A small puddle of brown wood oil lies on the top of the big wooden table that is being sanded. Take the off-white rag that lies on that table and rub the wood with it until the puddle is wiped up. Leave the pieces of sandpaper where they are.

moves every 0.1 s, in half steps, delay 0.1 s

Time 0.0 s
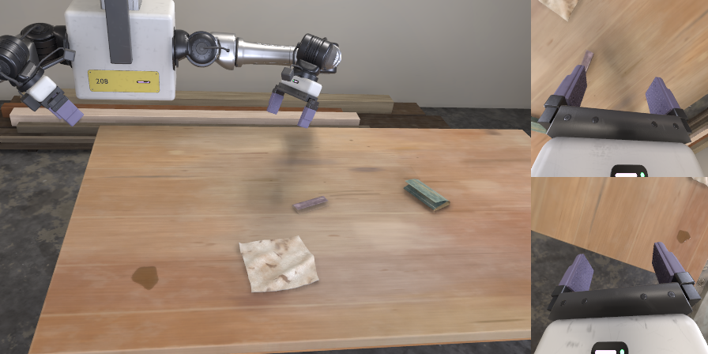C534 R401647512558580514557473422094e309655526 L529652537469588463426502567094e558642628

hold
L502506489500494500500
L501514468500486500500
L497522442500478500500
L495530422500470500500
L497536412500464500500
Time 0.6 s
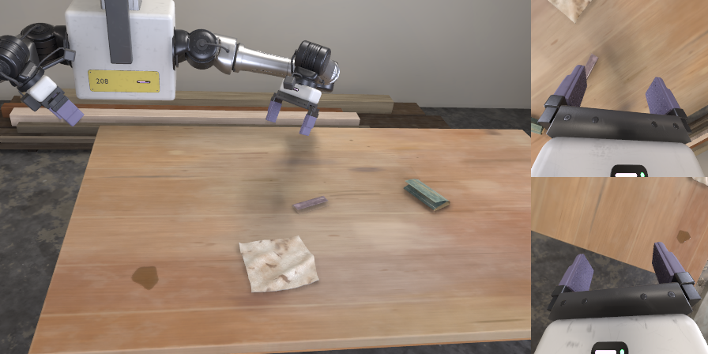C534 R401647512558580514557473422094e309655526 L529655529473588460419502558094e558653619

L498536410502462501500
L499536411502462501468
L499538411500462500500
L499538411498460499500
L499538411500460500500
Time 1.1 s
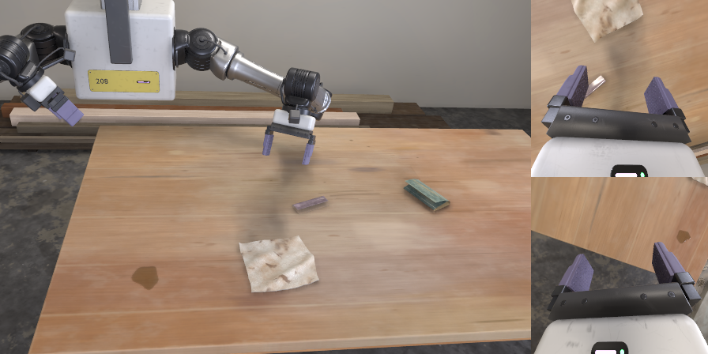C534 R401647512558580514557473422094e309655526 L529665505487588454404500527085e551665597

L499538411500462500500
L499538411500462500500
L501538412500462500500
L501538412500462500500
L500538414500462500500
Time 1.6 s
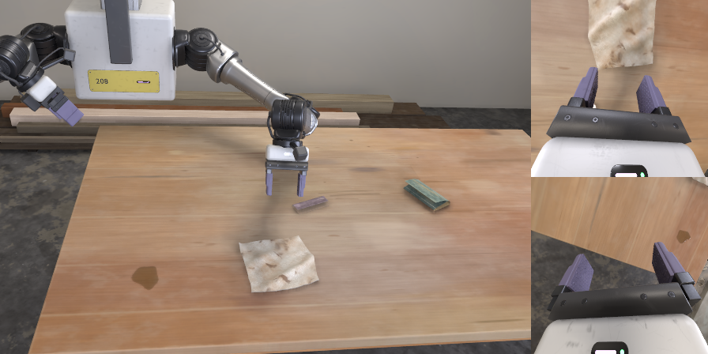C534 R401647512558580514557473422094e309655526 L529674482503589454400500493062e541670577

L500538414500462500500
L500534426500466500500
L502526443499474497500
L502518466499484497500
L504510486500492500500
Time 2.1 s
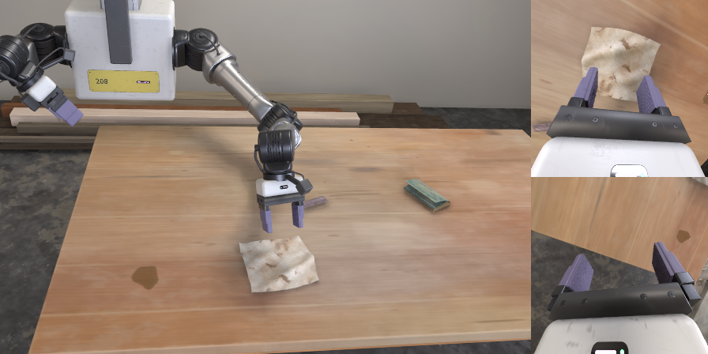C534 R401647512558580514557473422094e309655526 L528682463516589457406500465062e527669561

hold
hold
hold
hold
L501518498
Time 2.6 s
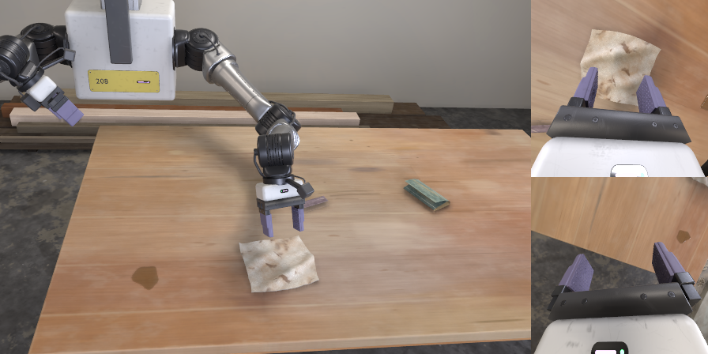C534 R401647512558580514557473422094e309655526 L529683462517589457407500463062e526669559

L503538495
L503560490
L504568489
L503566490
L501552494
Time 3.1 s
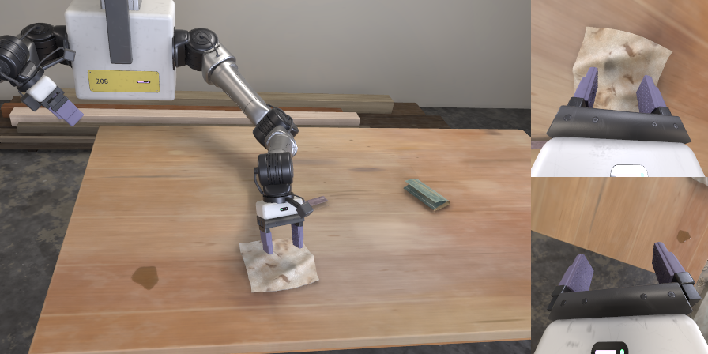C534 R401647512558580514557473422094e309655526 L530696460517589457407500463062e524673559

L502536497
L501526498
L501520498
L500518500
L500510500
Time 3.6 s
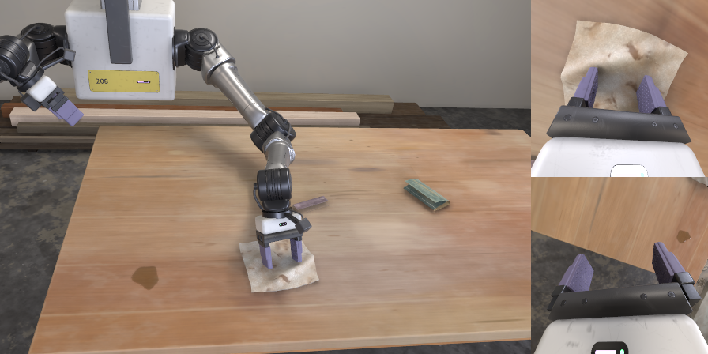C534 R401647512558580514557473422094e309655526 L530704459517589457407500463062e523676560

hold
hold
L499508502
L499506502500500500490
L500506500500500500490
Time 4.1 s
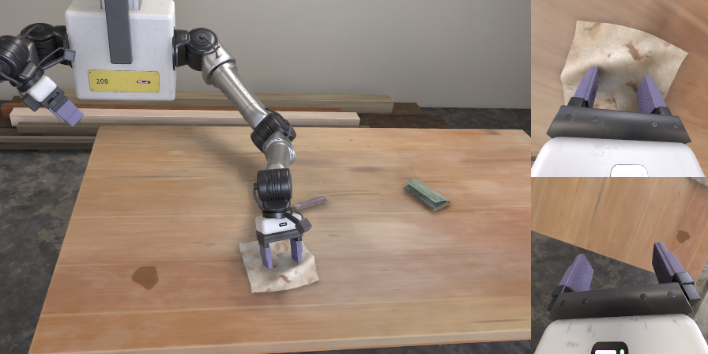C534 R401647512558580514557473422094e309655526 L530704459517589457407500463062e523677560

L500506500500500500490
hold
hold
L499506502500500500490
L499506502500500500490
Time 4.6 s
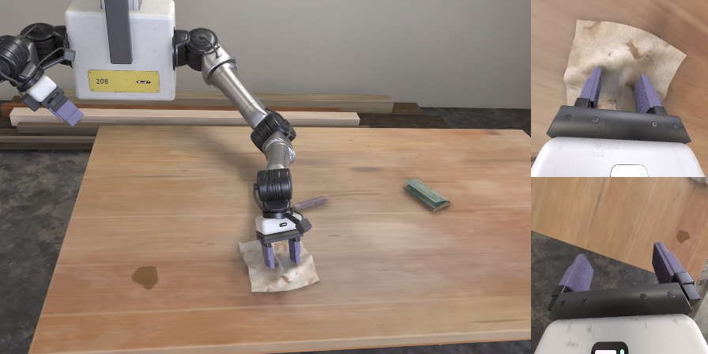C534 R401647512558580514557473422094e309655526 L530704459517589457407500464052e523676560

L499506502500500500490
hold
hold
L499506502500500500490
L499506502500500500490
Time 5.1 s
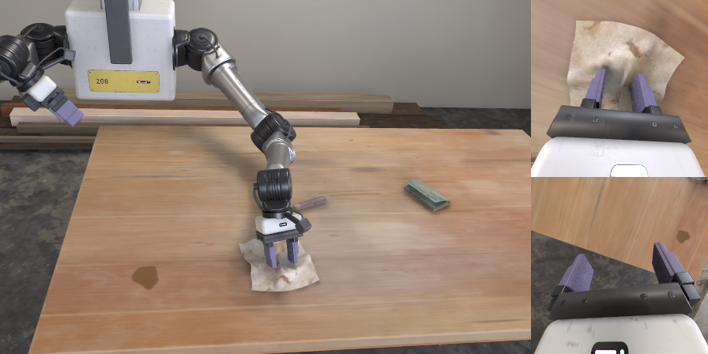C534 R401647512558580514557473422094e309655526 L530704459517588457407500464042e523677560

L499506502502500501490
hold
L499506502500500500490
L499506502500500500490
L499506502500500500490
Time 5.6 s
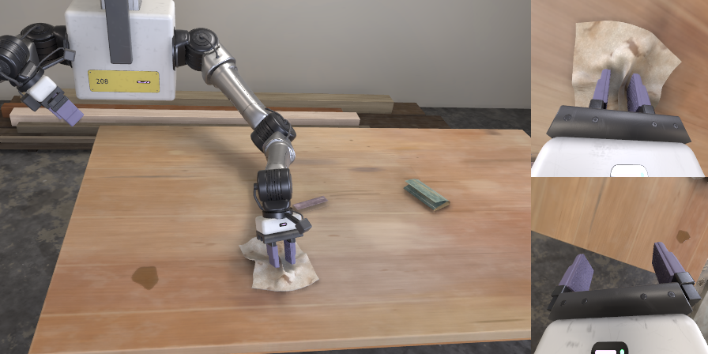C534 R401647512558580514557473422094e309655526 L530704459517588456407500464025e523677560

L499506502500500500490
L499506502500500500490
L499506502502500501494
hold
L499506502500500500495
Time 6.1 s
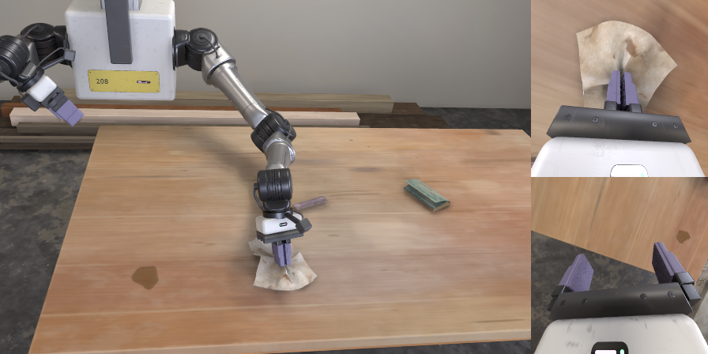C534 R401647512558580514557473422094e309655526 L530704459517589457407500464004e523677560

hold
hold
L497502501
L495484501502504501500
L489458498500508500500
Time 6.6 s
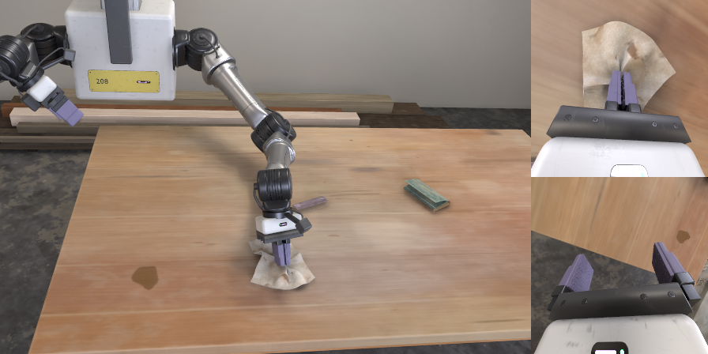C534 R401647512558580514557473422094e309655526 L530704459517589457407500464003e523677560

L482424491500514500500e498472485
L469408486500518500500e491466476
L443416478500522500500
L419440472500524500500
L401470467500522500500
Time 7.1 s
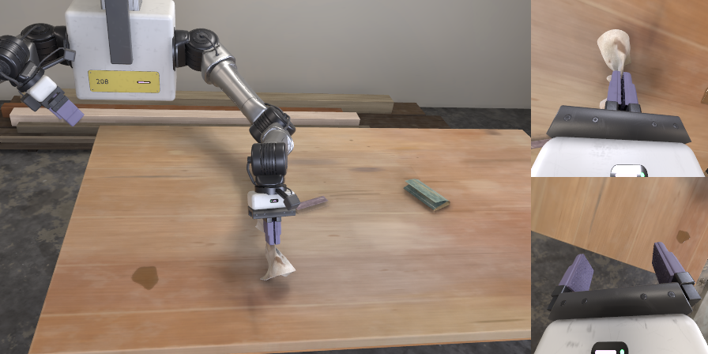C534 R401647512558580514557473422094e309655526 L520685456510589455402500478003e521670556

L391492463500520500500
L391506461500520500500
L393510462500520500500
L396510464499518502500
L403510468497516501500
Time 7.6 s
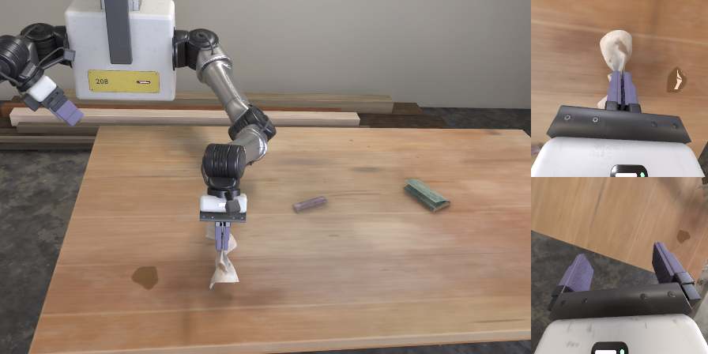C534 R401647512558580514557473422094e309655526 L493683446502589454400500497003e508666545

L425508474498514499500
L448504481500510500500
L476502490
L492502498500502500500
hold
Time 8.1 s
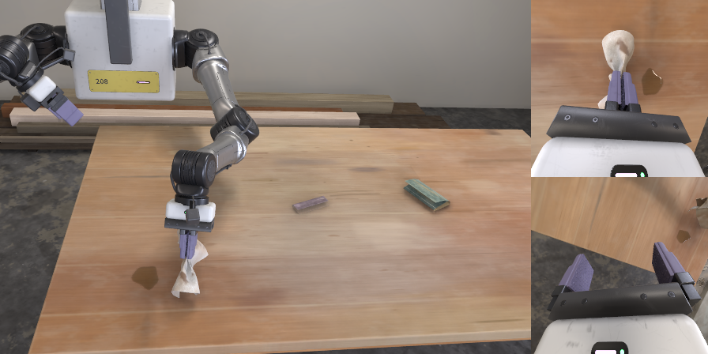C534 R401647512558580514557473422094e309655526 L478685440497588453400500505003e496664540

hold
hold
hold
hold
hold
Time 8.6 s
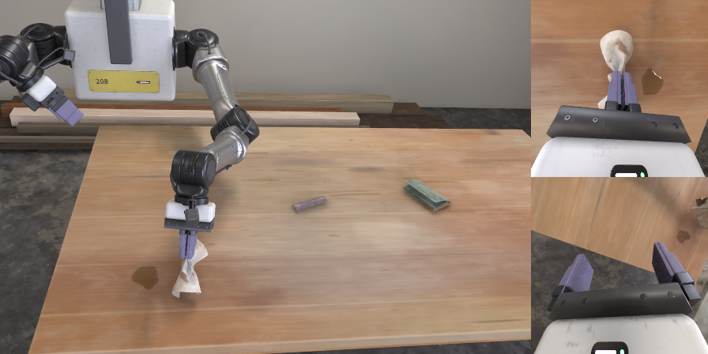C534 R401647512558580514557473422094e309655526 L478685440497588453400500506003e496664540

hold
L487514502
L471530501e482522499
L454548503
L445554502
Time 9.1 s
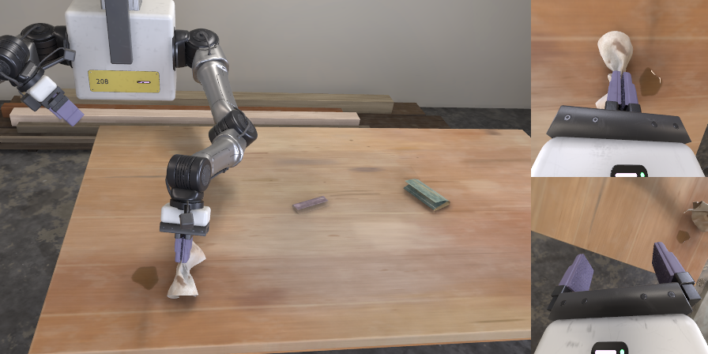C534 R401647512558580514557473422094e309655526 L474689441497588453400500506003e495667540

L447556503
L454546503
L463538504
L468528502
L474522501
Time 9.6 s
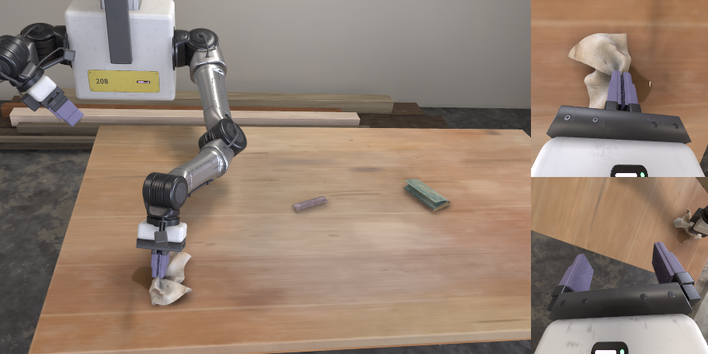C534 R401647512558580514557473422094e309655526 L462701441497588453400500505003e488673540

L475518499
L480512483
L482508471
L479508476
L478508494
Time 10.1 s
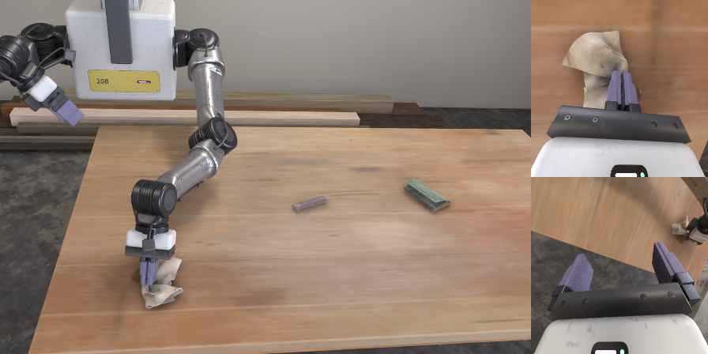C534 R401647512558580514557473422094e309655526 L457704438497588453400500506003e482672538

L483508518
L486508538
L495508551
L501510549
L507510532
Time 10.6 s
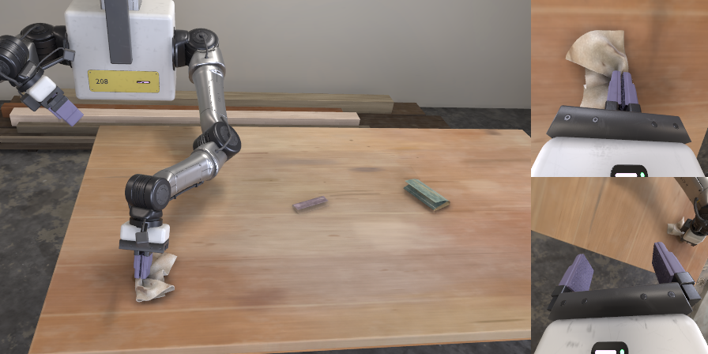C534 R401647512558580514557473422094e309655526 L453703444497588452400500505003e485676540

L508510510
L505510487
L505508468
L499508455
L490508454
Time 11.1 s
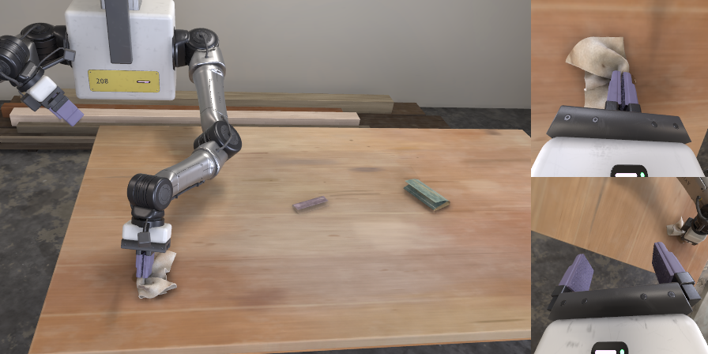C534 R401647512558580514557473422094e309655526 L454704442497589454400500506003e485675540

L482508471
L480508495
L482508519
L486508538e525540517
L494508550
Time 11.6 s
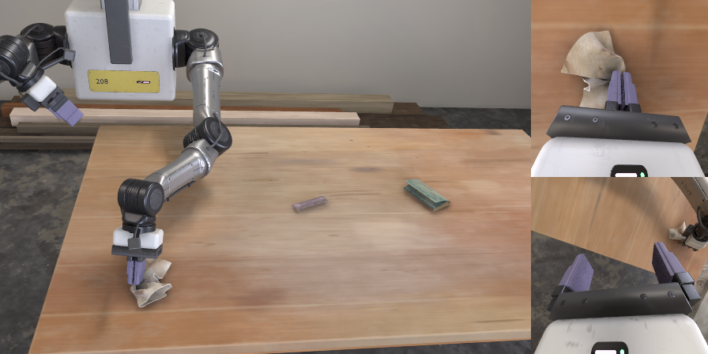C534 R401647512558580514557473422094e309655526 L450703439498588453400500506003e478672537

L501510549
L507510532
L510508511
L507510488
L505508468
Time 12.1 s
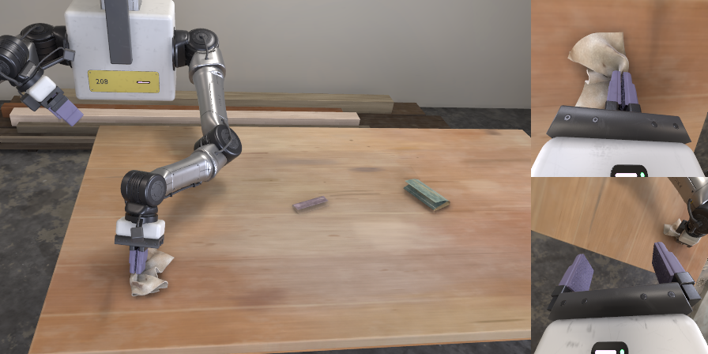C534 R401647512558580514557473422094e309655526 L450704446497588453400499506003e485679541

L499508455
L490508454
L482508471
L479508492
L482508519
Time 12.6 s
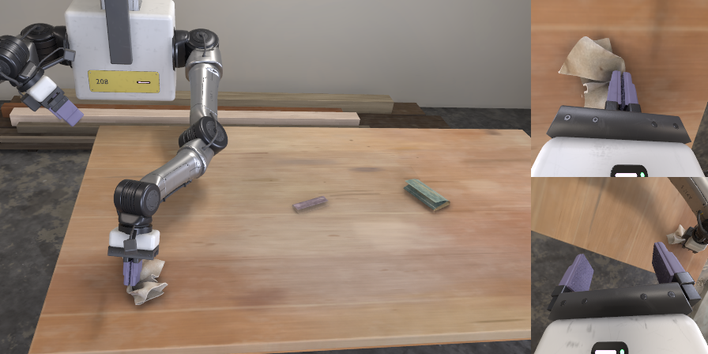C534 R401647512558580514557473422094e309655526 L448704437498588453400500505003e476671536

L486508538
L494508550
L501510549
L504510533
hold
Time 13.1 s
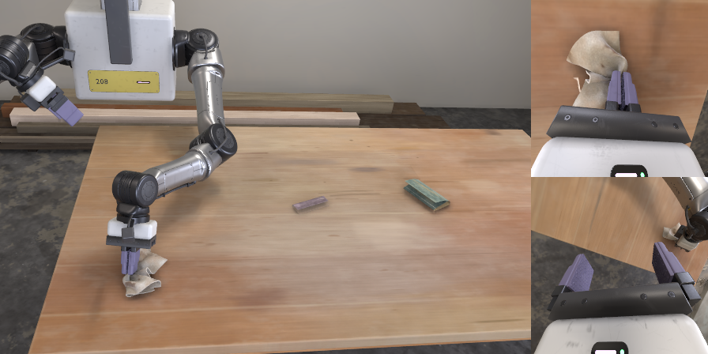C534 R401647512558580514557473422094e309655526 L446703446497588452400500506003e482678540

hold
hold
L506508506
L508508502
L508508486
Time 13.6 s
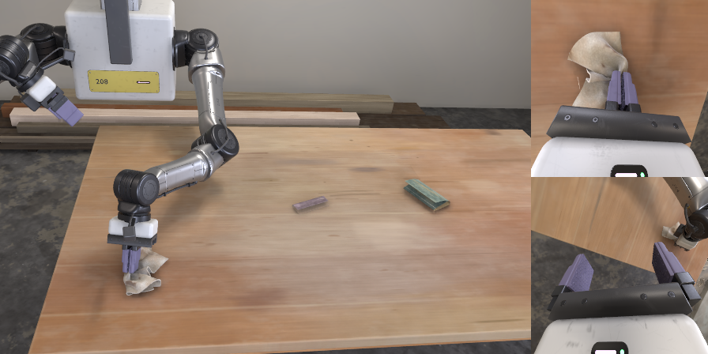C534 R401647512558580514557473422094e309655526 L446703446497588453400500506003e483678540

L505508468
L499508455
L490508454
L482508471
L481508493
